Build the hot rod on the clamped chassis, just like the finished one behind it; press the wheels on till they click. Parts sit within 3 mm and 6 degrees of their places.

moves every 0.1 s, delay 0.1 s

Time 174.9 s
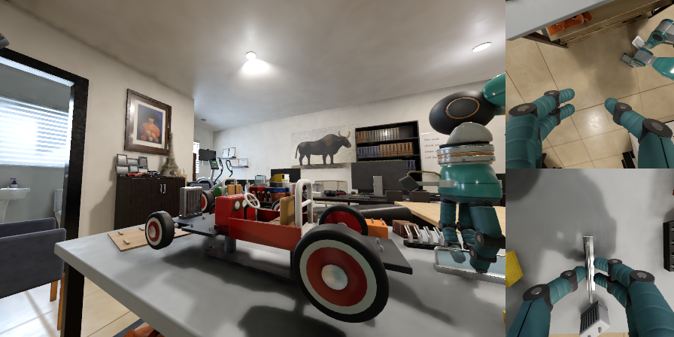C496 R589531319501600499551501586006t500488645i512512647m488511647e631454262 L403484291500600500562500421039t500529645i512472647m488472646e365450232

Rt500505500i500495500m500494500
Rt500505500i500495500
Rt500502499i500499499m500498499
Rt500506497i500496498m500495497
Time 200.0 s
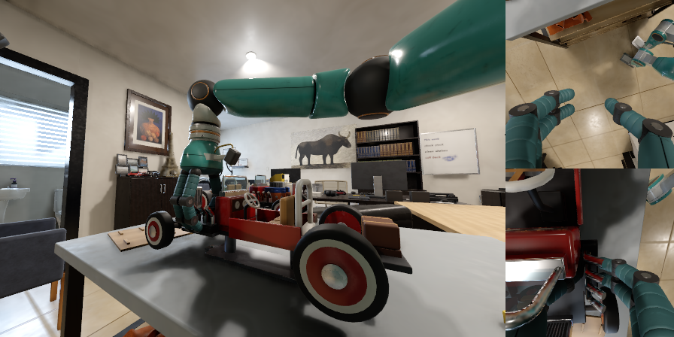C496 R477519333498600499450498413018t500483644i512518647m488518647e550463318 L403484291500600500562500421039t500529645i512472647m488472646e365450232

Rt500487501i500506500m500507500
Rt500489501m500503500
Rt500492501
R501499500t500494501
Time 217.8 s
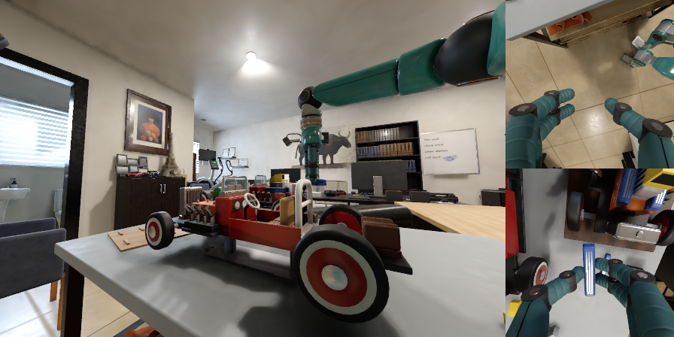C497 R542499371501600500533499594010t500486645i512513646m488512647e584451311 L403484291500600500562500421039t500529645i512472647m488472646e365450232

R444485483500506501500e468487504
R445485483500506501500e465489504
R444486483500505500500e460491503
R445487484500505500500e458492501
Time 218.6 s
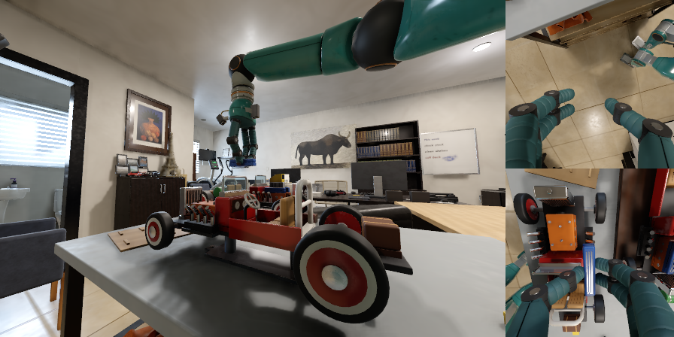C497 R492487357501600500549500587010t500486645i512513646m488512647e550443313 L403484291500600500562500421039t500529645i512472647m488472646e365450232

R479519494500502500500
R489526497
R496529499
R499529500
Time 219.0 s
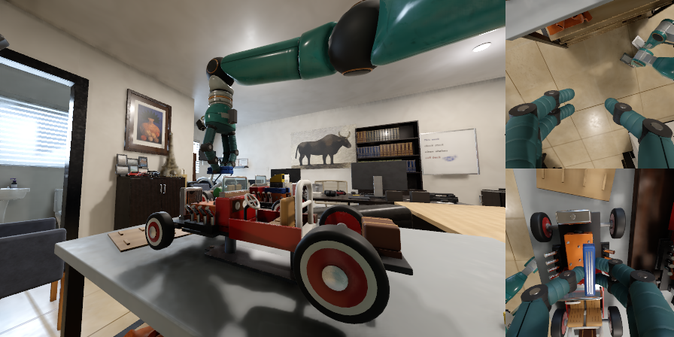C497 R481494354501600500551500586010t500486645i512513646m488512647e542447313 L403484291500600500562500421039t500529645i512472647m488472646e365450232

R501523500
R501516501e503504502
R501508501
R500502500
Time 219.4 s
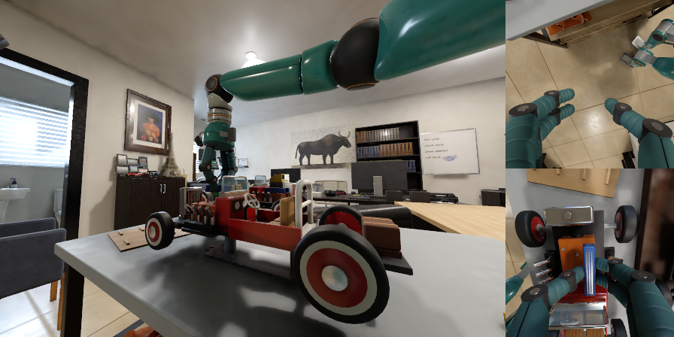C497 R481504354501600500551500586010t500486645i512513646m488512647e544451315 L403484291500600500562500421039t500529645i512472647m488472646e365450232

hold
hold
R500504499501499500500
R500507499502498499500
R501508500
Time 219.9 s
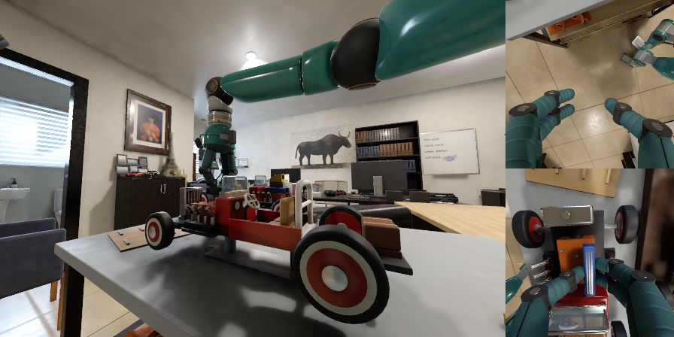C497 R481505354501600501551499586010t500486645i512513646m488512647e544451315 L403484291500600500562500421039t500529645i512472647m488472646e365450232

R500508500500499500500
R500507500
R500506500
hold
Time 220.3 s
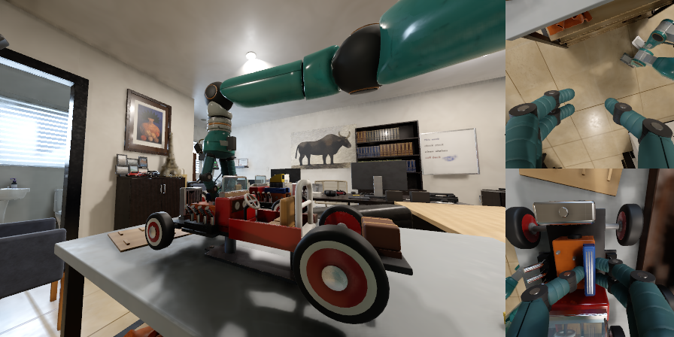C497 R481509354502600501549498587010t500486645i512513646m488512647e545453316 L403484291500600500562500421039t500529645i512472647m488472646e365450232

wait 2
R500502500t500510496i500491497m500491497
Rt500504499i500497499m500497499
Rt500499500i500501500m500501500
Rt500498500i500502500m500502500
Rt500497500i500503500m500503500
Rt500496500i500504500m500504500
hold
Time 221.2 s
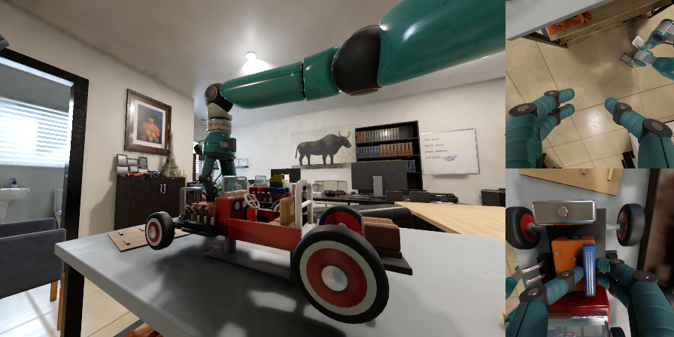C496 R481509354501600502549498587014t500484645i512515647m488515647e545453316 L403484291500600500562500421039t500529645i512472647m488472646e365450232

Rt500496501
R500500500t500496501
R500494500t500496501
R499486500t500496501
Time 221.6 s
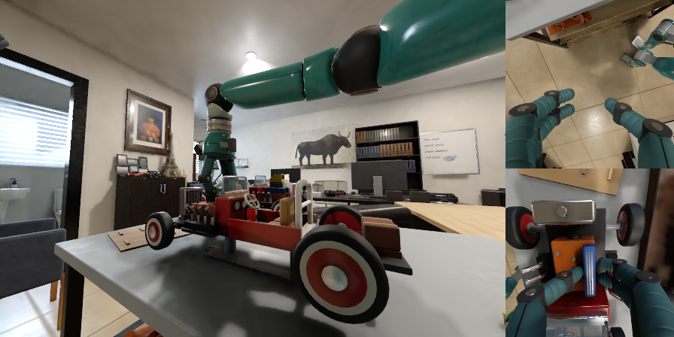C496 R481510354501600501549498587019t500482645i512518647m488518647e545453316 L403484291500600500562500421039t500529645i512472647m488472646e365450232

R499472500t500499500m500501500
R501461500t500501500
R509457503
R520461507t500498500i500503500m500503500e508480494
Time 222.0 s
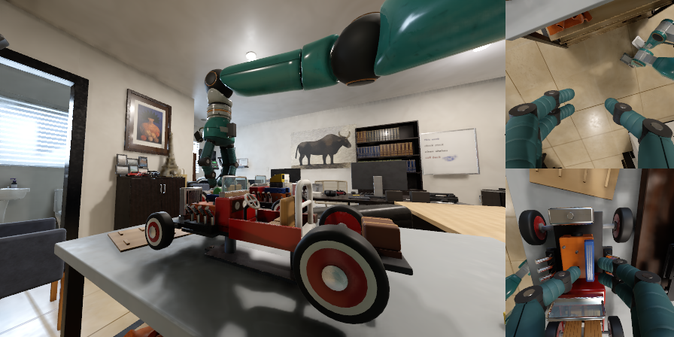C497 R481498354501600501549498587022t500479645i512519647m488518647e544449314 L403484291500600500562500421039t500529645i512472647m488472646e365450232

R537480512500501500500
R552500516500502500500
R559512518499502500500
R558515518499502500500e545507501
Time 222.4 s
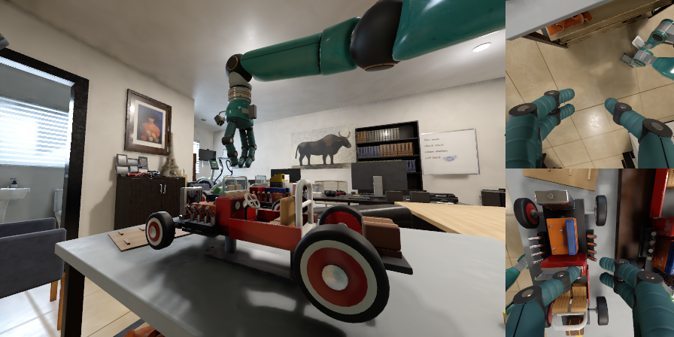C496 R497489359501600501551498586026t500478645i512521647m488521647e555444314 L403484291501600500562500421039t500529645i512472647m488472646e365450232

R558515518e542506498
R558515518500502500500e539508497
R558515518e537510495
R558515518500502500500e533509494
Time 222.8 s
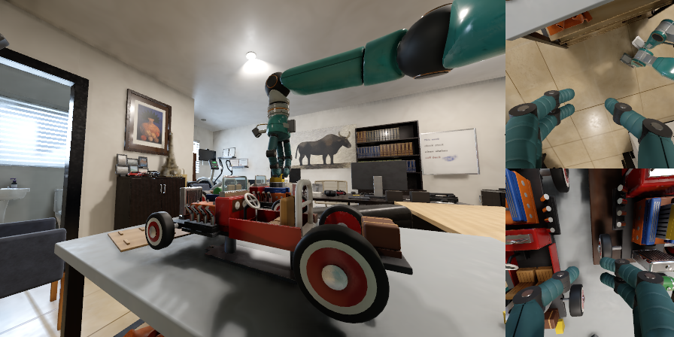C496 R523495366501600501553499585027t500477645i512521647m488521647e574448313 L403484291501600500562500421039t500529645i512472647m488472646e365450232

R559515518e528509495
R557516518500501500500e524510495
R552520516499502500500e518511497
R543524513
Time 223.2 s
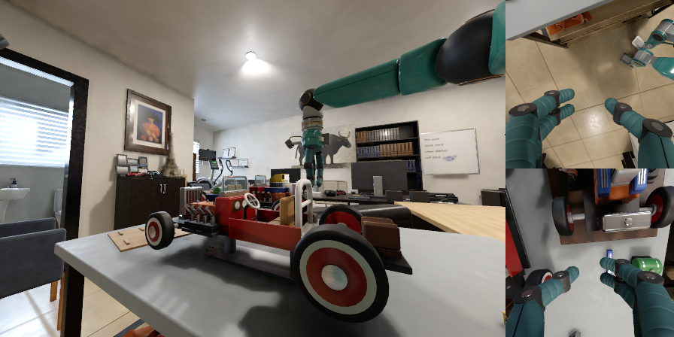C496 R549502373501600500555500584027t500477645i512521647m488521647e587452310 L403484291500600500562500421039t500529645i512472647m488472646e365450232

R528529509
R515533505
R507536502
R502536500
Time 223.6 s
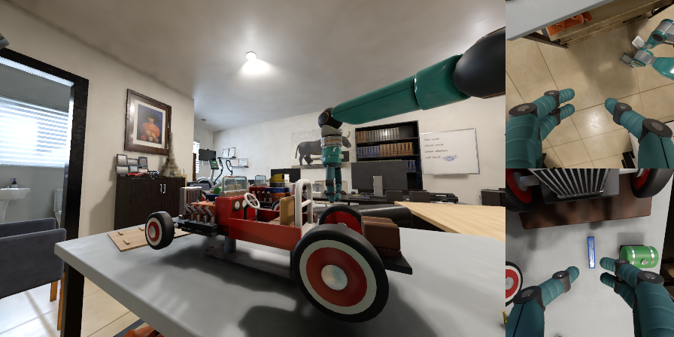C496 R562515377501600499556500583027t500477645i512521647m488521647e592458309 L403484291500600500562500421039t500529645i512472647m488472646e364450232

R500528500
R499519500
R499509500
hold
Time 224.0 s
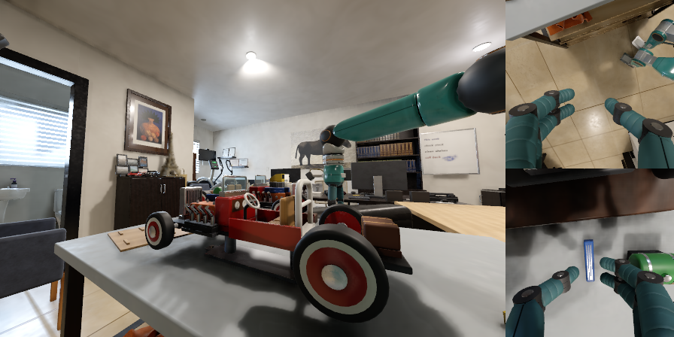C497 R563527377501600499556500583027t500477645i512521647m488521647e593464310 L403484291500600500562500421039t500529645i512472647m488472646e365450232

R500500500
hold
R500500500500501500500
R500502500
R501506500
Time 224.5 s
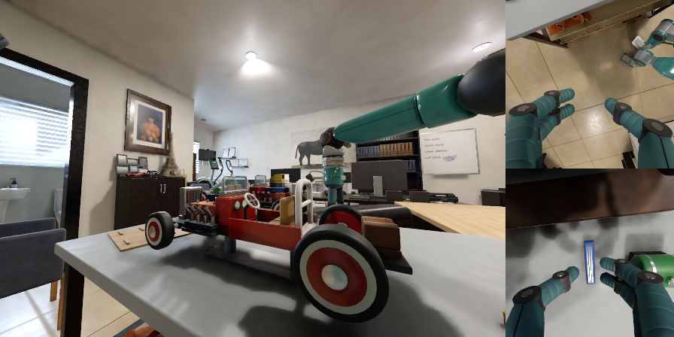C497 R563528377501600499556500583027t500477645i512521647m488521647e593464310 L403484291500600500562500421039t500529645i512472647m488472646e365450232

R501511500
R500514500e499502501
R500513500
R499508500
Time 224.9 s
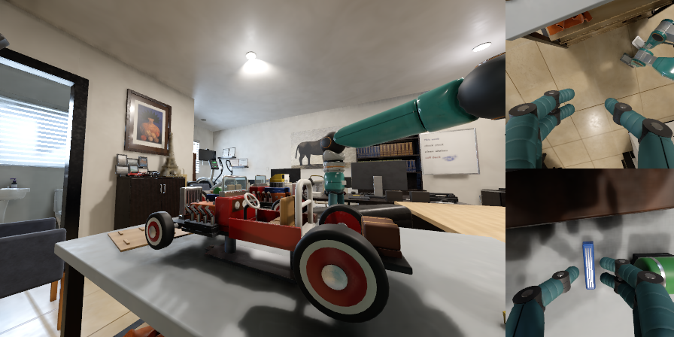C497 R563532377501600499556500583027t500477645i512521647m488521647e593465310 L403484291500600500562500421039t500529645i512472647m488472646e364450232

R500504500
Rt500504500i500496500m500495500
Rt500505500i500495500m500494500
Rt500505500i500495500m500494500
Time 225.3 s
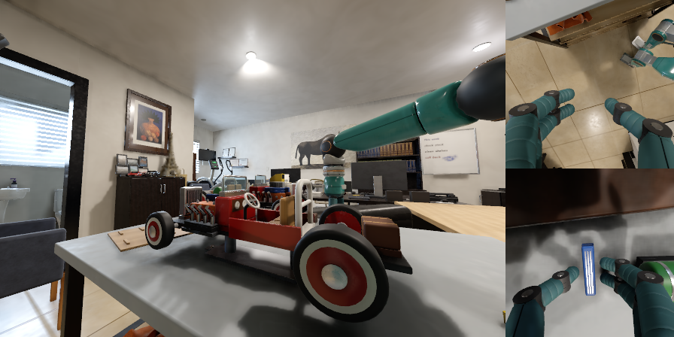C497 R563534377501600499556500583026t500478645i512521647m488521647e593466310 L403484291500600500562500421039t500529645i512472647m488472646e365450232

Rt500505500i500495500m500494500
Rt500505500i500495500m500494500
Rt500505500i500495500m500494500
Rt500499500i500495500m500499499
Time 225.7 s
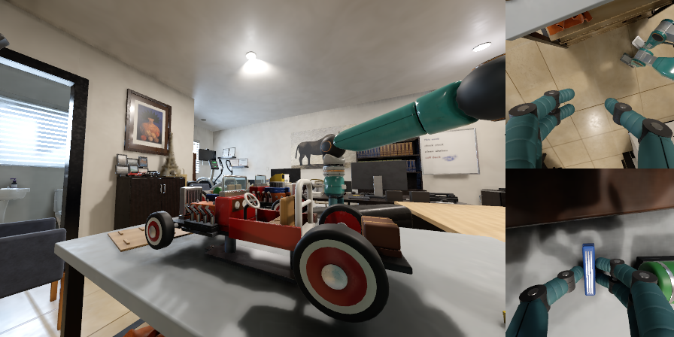C496 R563534377501600499556500583013t500484646i512515647m488514647e593466310 L403484291500600500562500421039t500529645i512472647m488472646e365450232

Rt500505497i500496498m500495497
Rt500512495i500493497m500491496
Rt500517493i500490495m500488495
R500499500
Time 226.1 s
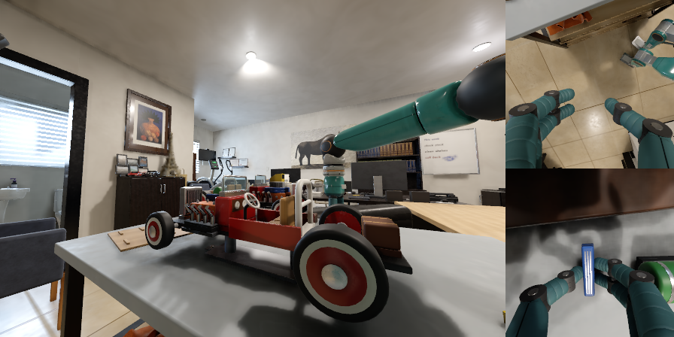C497 R563534377501600499556500583011t500484645i512513647m488512646e593466310 L403484291500600500562500421039t500529645i512472647m488472646e365450232

R500493500
R500485500t500514494
R500472500
R499461500
